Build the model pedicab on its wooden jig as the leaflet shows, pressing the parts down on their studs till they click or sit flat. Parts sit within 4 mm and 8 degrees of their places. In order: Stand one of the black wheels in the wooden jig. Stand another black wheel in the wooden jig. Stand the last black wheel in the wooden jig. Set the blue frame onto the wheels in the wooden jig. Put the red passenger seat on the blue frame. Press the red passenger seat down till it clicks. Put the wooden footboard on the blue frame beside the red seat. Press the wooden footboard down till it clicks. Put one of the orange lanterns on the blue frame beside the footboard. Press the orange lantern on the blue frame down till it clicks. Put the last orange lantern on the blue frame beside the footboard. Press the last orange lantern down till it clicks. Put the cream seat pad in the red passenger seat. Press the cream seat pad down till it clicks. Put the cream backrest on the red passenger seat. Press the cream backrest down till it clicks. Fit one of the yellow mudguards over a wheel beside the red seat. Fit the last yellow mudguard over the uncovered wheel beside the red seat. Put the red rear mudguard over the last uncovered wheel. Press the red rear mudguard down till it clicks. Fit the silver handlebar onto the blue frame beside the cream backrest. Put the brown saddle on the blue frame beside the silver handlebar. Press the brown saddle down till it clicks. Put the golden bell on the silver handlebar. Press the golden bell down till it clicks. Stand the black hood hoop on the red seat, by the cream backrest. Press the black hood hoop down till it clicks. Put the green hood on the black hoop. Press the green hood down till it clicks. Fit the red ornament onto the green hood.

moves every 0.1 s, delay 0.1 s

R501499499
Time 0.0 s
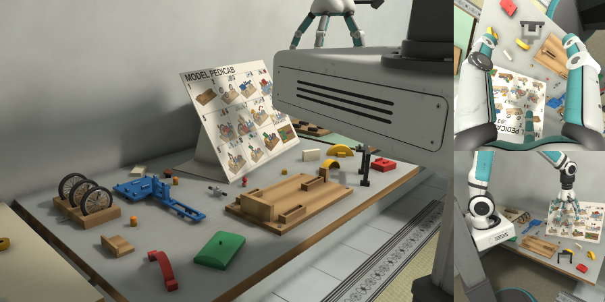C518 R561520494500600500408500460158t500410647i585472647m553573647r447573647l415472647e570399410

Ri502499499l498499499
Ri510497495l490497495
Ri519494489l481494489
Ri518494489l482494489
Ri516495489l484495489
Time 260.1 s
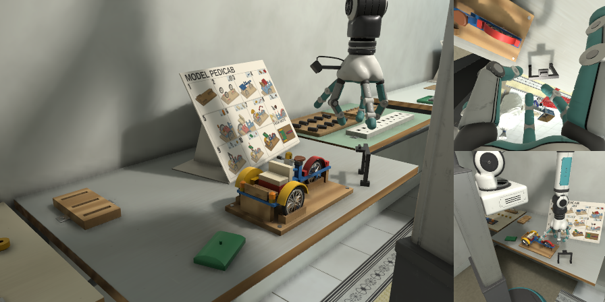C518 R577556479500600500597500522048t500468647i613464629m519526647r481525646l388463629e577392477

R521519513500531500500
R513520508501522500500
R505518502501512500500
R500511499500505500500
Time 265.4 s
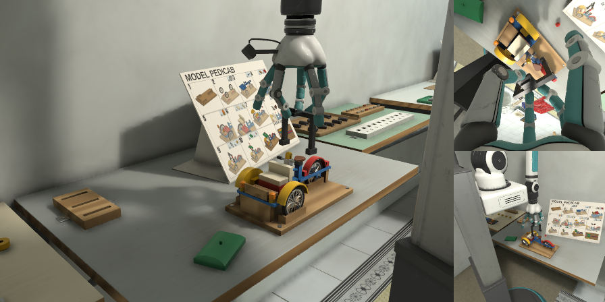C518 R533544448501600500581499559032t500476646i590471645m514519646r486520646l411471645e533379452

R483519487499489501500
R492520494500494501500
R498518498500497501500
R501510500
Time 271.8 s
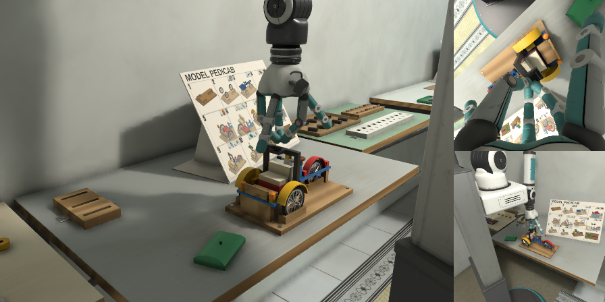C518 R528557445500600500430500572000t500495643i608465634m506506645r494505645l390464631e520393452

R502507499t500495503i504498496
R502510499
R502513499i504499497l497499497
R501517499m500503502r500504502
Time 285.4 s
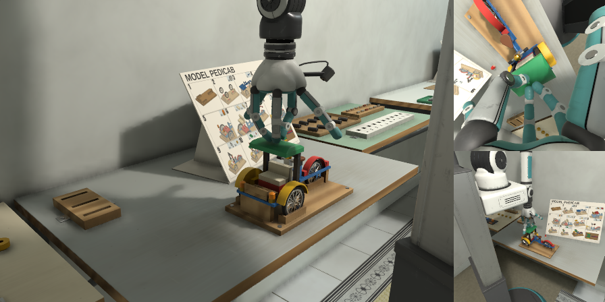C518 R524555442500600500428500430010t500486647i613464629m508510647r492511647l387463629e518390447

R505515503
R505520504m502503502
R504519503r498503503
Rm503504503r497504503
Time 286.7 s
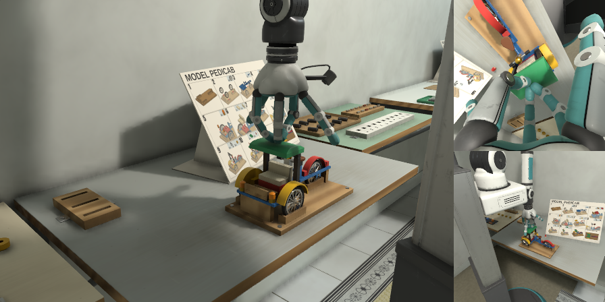C518 R525556443500600500428500430004t500491643i606466635m506508643r494510643l391465633e518392449

R497487496t500492503i507498495m505507504r496505504l497499497
R500481497t500492502i505498496m504506502r496505502l497499497
R502478499i503499497l496499497
R502476500
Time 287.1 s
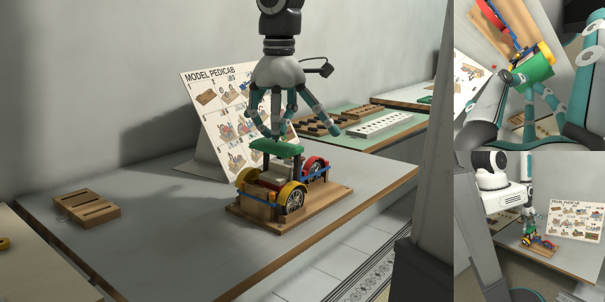C518 R524551442500600500428500431017t500483646i612464630m510513646r491513646l390464632e519387446

R501478500l498499498
R501482499
R501485499
R501487500
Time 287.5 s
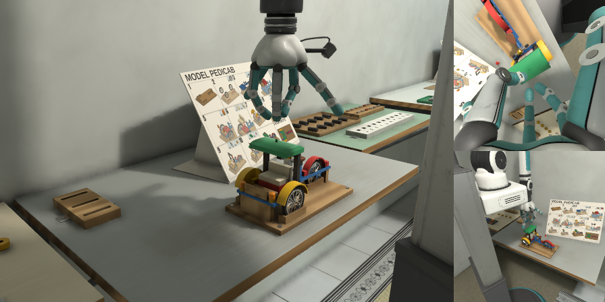C518 R524542442500600500428500431021t500481646i612463629m511514646r489515646l387463629e525378441

R501492500
hold
hold
hold
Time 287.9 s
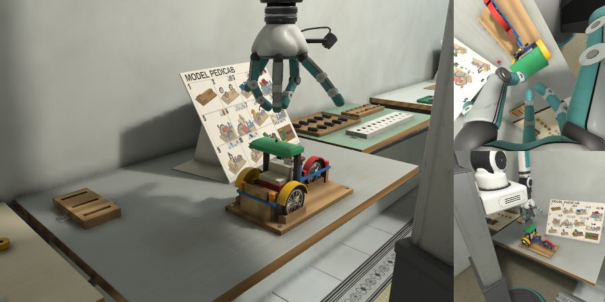C518 R524539442500600500428500431021t500481646i613463629m511514646r489515646l387463629e527374439

hold
B498499500
B490496500
B476490500
B462485500
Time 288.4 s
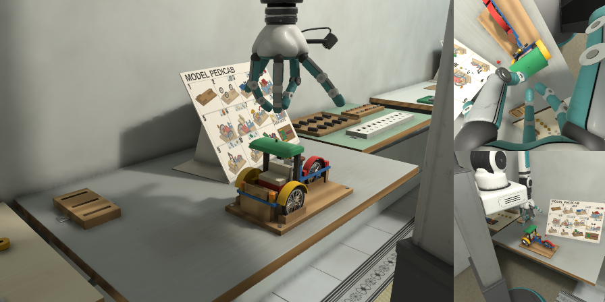C518 R525539441501600500428500431021t500481646i613463629m511514646r489515646l387463629e528374438

B452481500
B448479500
B450480500
B458483500
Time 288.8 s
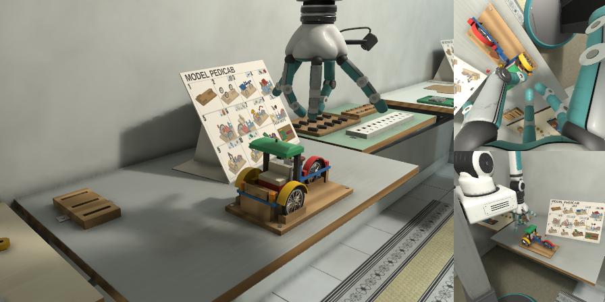C518 R541539425500600500428500430021t500481646i613463629m511514646r489515646l387463629e543374424

B469488500
B483493500
hold
hold
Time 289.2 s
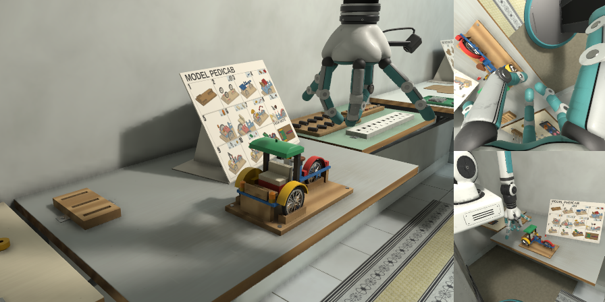C518 R552539414500600500428500430021t500481646i613463629m511514646r489515646l387463629e554375413

hold
hold
hold
hold
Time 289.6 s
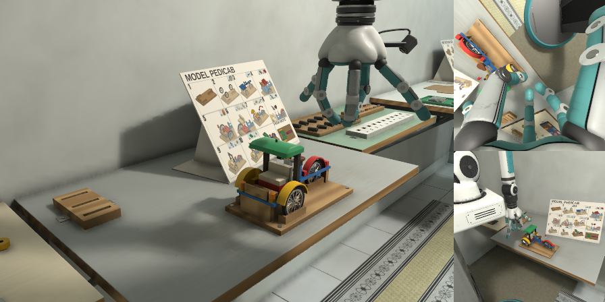C518 R550539416500600500428500430021t500481646i613463629m511514646r489515646l387463629e554375413

hold
hold
hold
R498502511500496500500
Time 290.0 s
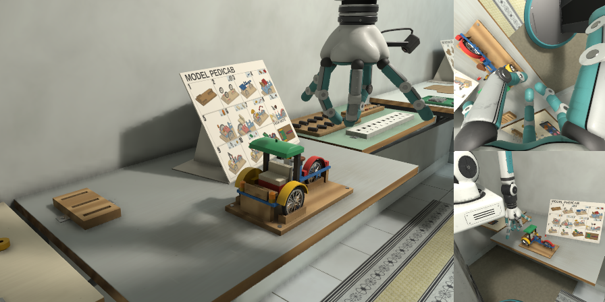C518 R551539415500600500428500431021t500481646i613463629m511514646r489515646l387463629e554374413

R494506524500491500500
R490509535500488500500
R488510540500486500500
R486511544500484500500
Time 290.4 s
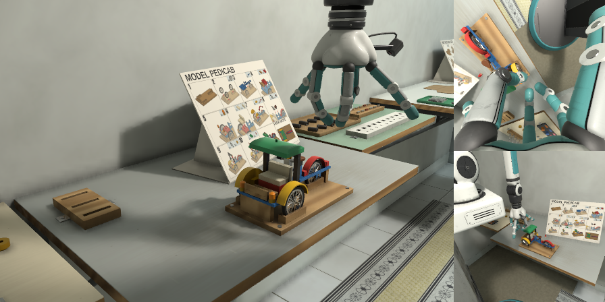C518 R548541424500600500436500423021t500481646i613463629m511514646r489515646l387463629e555377419

R485512545500483501500
R485512545500483501500
R485513544501483500500
R482515543501484500500
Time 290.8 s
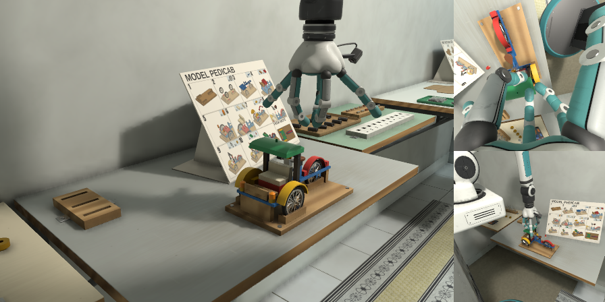C518 R541547444500600499457499410021t500481646i613463629m511514646r489515646l387463629e556385428

R479517541501484500500
R476520537500483500500
R474522532500483501500
R470525526501484501500
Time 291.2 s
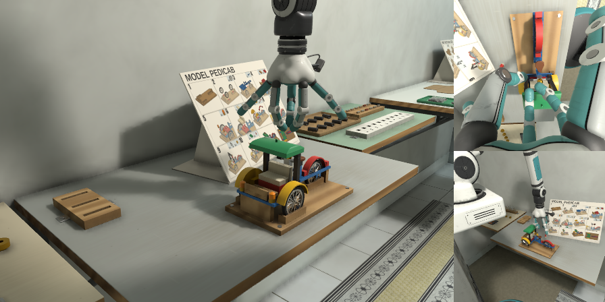C518 R532555462501600499481500402021t500481646i613463629m511514646r489515646l387463629e554396435

R467528520501484501500
R467531515501484500500
R470532512501484500500
R478531508500486501500
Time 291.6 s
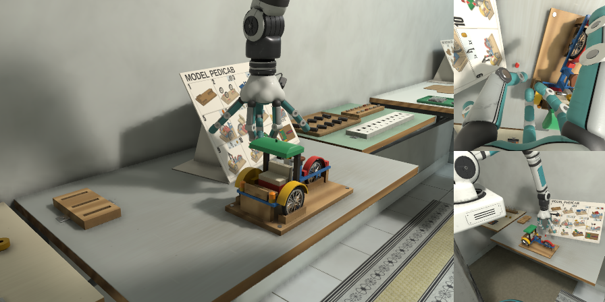C518 R518567472501600500506500400021t500481646i613463629m511514646r489515646l387463629e547413438

R486528505500489501500
R494523502501493501500
R499518500501496501500
R501509500
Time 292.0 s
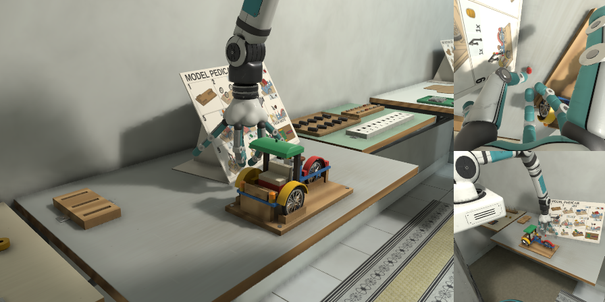C518 R510580475501600500523500403021t500481646i613463629m511514646r489515646l387463629e544428439

hold
R501499499
hold
hold
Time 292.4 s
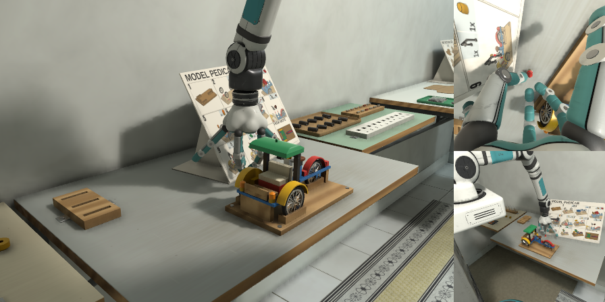C518 R510583475500600500524500403021t500481646i613463629m511514646r489515646l387463629e544430439

hold
R502509500
R502519500
R502520500
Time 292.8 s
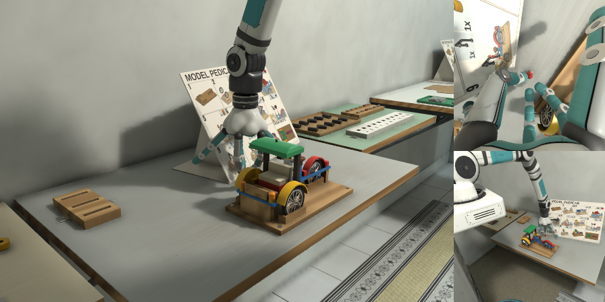C518 R510586475500600500524500403021t500481646i613463629m511514646r489515646l387463629e544432439

R501515500
R501510499
R501506499
hold
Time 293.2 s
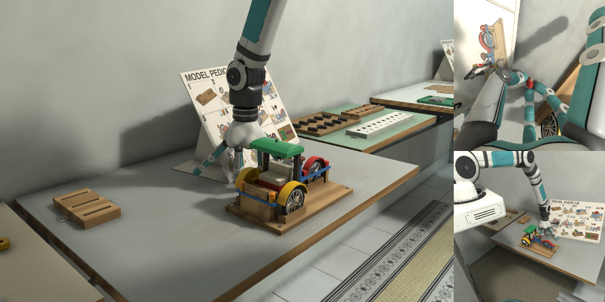C518 R510592475500600500524500403021t500481646i613463629m511514646r489515646l387463629e544439439

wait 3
Rt500501500m499499500r501499500
Rt500504500m497497500r503497500
hold
Rt500504500m497496500r503496500
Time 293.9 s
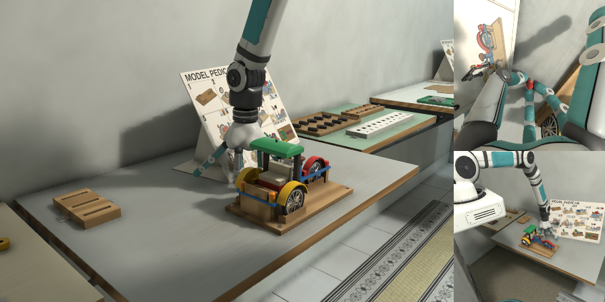C518 R510593475500600500524500403019t500482646i613463629m510514646r490514646l387463629e544440439

Rt500504500m498496500r503496500
Rt500504500m498496500r502496500
Rt500504500r502497500
Rt500502498i499500501m498498498r502498498
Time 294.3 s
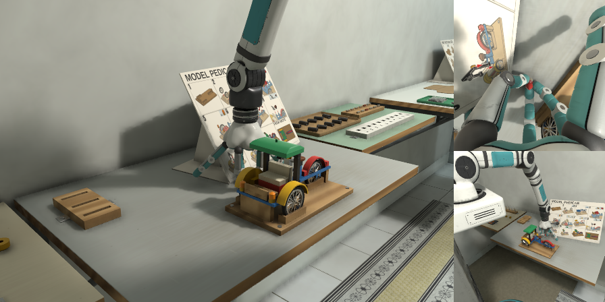C518 R510593475500600500524500403010t500487647i613463629m508510647r493510647l387463629e544440439

Rt500505496i497501503m496496496r503496496l503501502
Rt500507495i494502505m495494495r505494495l506502506
Ri494502505m496495496
Ri494502505l506502505
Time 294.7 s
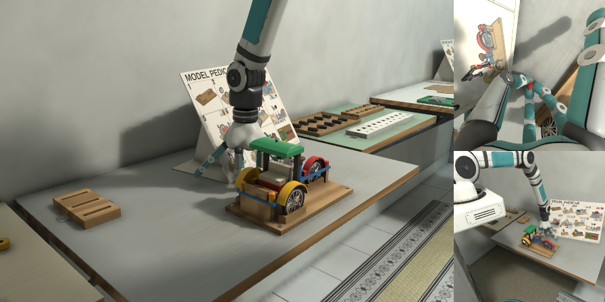C518 R510593475500600500524500403007t500488646i610464631m507509646r493509646l390464632e544440439

Ri494502505l506502505
Ri494502504l506502505
Ri494502504l506502504
R501497500500501500500i494502504
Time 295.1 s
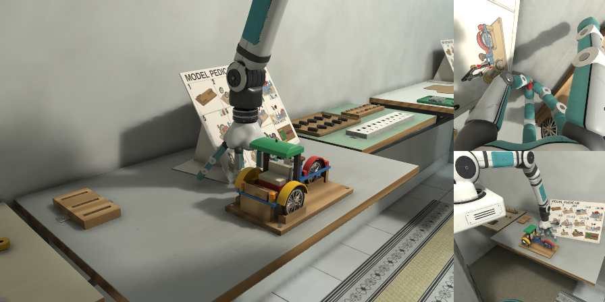C518 R510593475500600500524500403007t500488645i603467637m507509646r493509646l397466637e544440439

R501485499500504500500i493502504
R501472497500508501500i493502504l504502503
R501460491500517501500i493502504l505502503
R500454486500525500500t500507496i494502503m496495497
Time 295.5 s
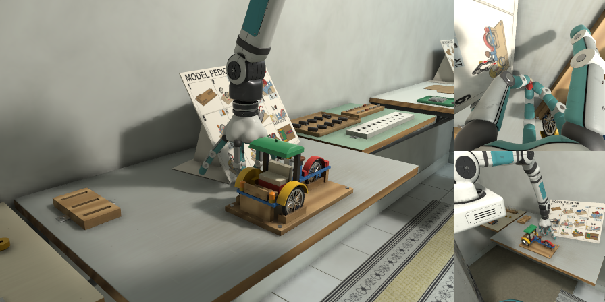C518 R510587475500600500518500402007t500488645i595469642m507509646r493509646l402468641e543434439

R499451482499529500500l502500501
R498450479499530500500l502501501
R498450478499530500500
R498451477499530500500
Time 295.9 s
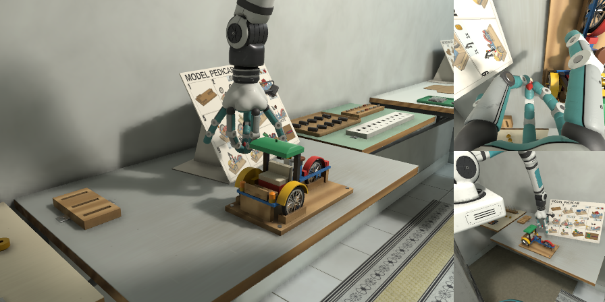C518 R509566467499600500477500403007t500488645i589471645m507509646r493509646l406469643e543413434

R499452476499531500500
R499452476499530500500
R501452475499530500500l502500500
R504455474499530500500
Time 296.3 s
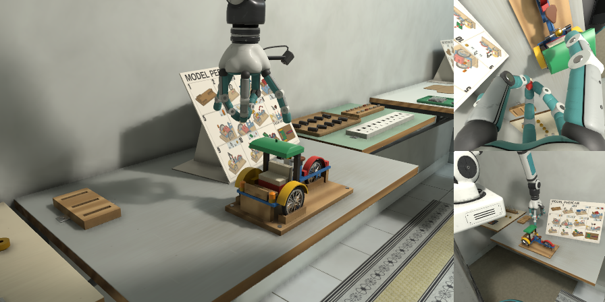C518 R508545457499600500436499423007t500488645i589471645m507509646r493509646l408470644e546393425

R514465472499531500500l502500501
R525481472499531500500
R532506480499530500500
R533527489499529500500
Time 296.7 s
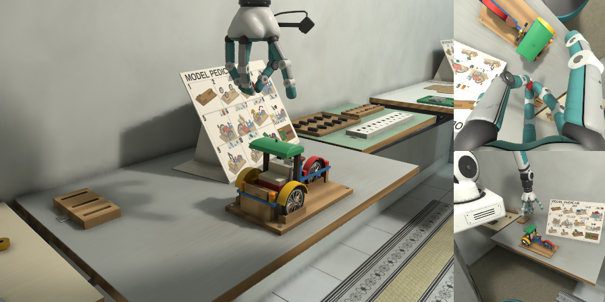C518 R513531445498600500409499459007t500488645i589471645m507509646r493509646l410470645e552378416

R526536494499526500500
R516534496499521500500
R508528498500513500500
R504520499
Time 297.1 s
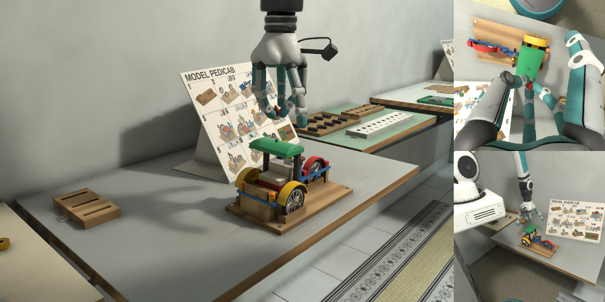C518 R524544442499600499400498497007t500488645i589471645m507509646r493509646l410470645e549385421

R502510499500501500500
hold
hold
R501499500
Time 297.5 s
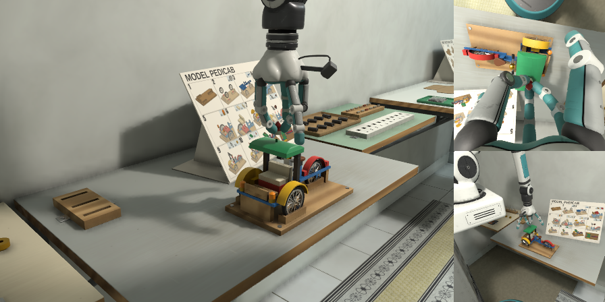C518 R525550442499600500400499502007t500488645i589471645m507509646r493509646l410470645e547389423

R501500500
R501501500501500501500
R500502500502500501500
R500504499
R501505499
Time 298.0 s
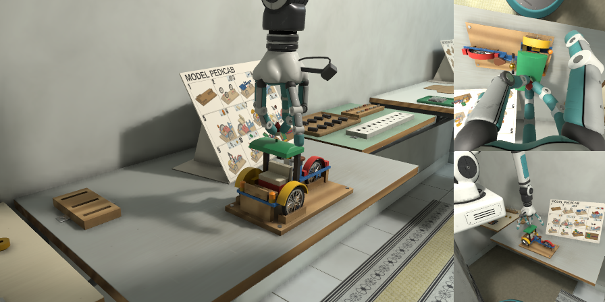C518 R524551442498600501400498502007t500488645i589471645m507509646r493509646l410470645e547390423

R502504500
R502504500
hold
hold
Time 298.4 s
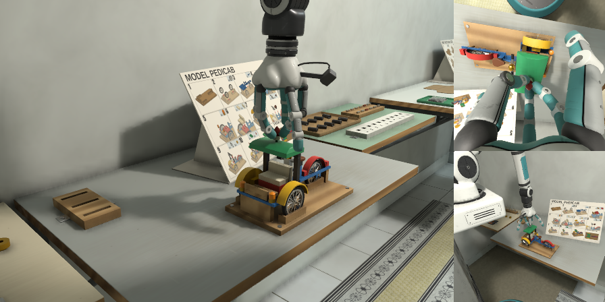C518 R524553442498600501400498502007t500488645i589471645m507509646r493509646l410470645e546392424

hold
hold
Rt500510494i502500499m494492495r506493495l499500499
Rt500520486i504499498m489485488r511485488l496499498
Rt500529476m484478479r517478479l497499498
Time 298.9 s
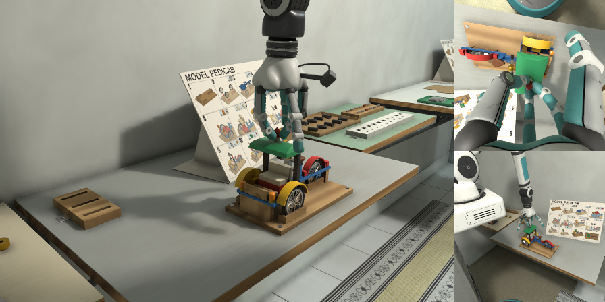C518 R524553442498600501400498502006t500488645i590471644m507509646r494509646l410470645e546392424

Ri501500500m484477479r517478479l499500500
Rt500528477i498500501m483477479r517477479l502501501
Rt500530475m482476477r518476477
Rt500531473i498501501m481475475r519475475
R501501500i498501501l502501501
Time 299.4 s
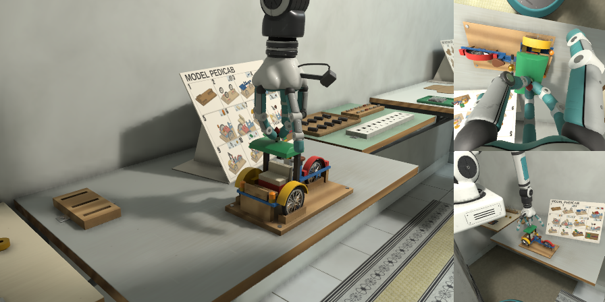C518 R524553442498600501400498502004t500490644i591470644m506508645r494508645l409470644e546392424

R501503500t500530474
R502506500
R503508501
R504512501
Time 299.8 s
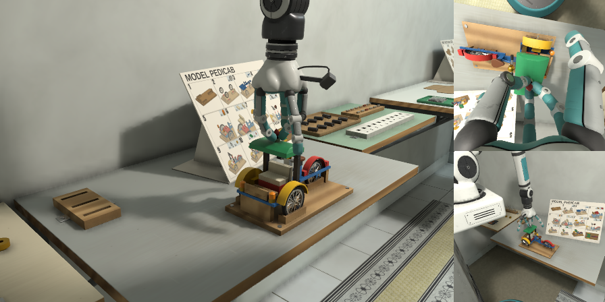C518 R524555442498600501400498502004t500490644i589471645m506508645r495508645l411471645e545393425

R504516502
R504516502t500531473m481475475r518474475
hold
hold
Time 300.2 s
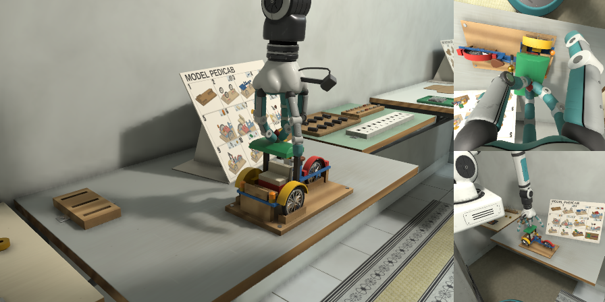C518 R524555442497600502400497502003t500491643i589471645m506508644r495508644l411471645e545394425

R502508500t500517488m489486489r510486489
R501501499t500499500m500499500r500499500
R501500499m500501500r500501500
hold
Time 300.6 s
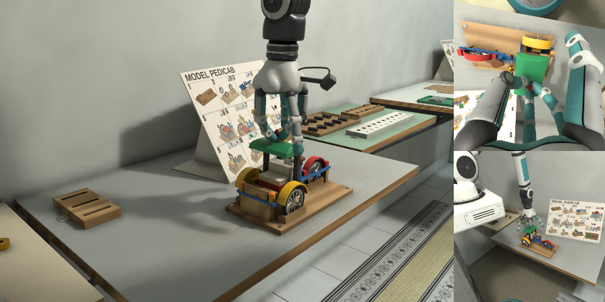C518 R524555442497600501400497502005t500489644i589471645m507508645r495508645l411471645e545393425

Rt500501499m500501499r500501499
Rt500500499
Rt500496500i502499499m503504500r497504500l498499499
Rt500488501i512496494m507510501r492510501l488496493
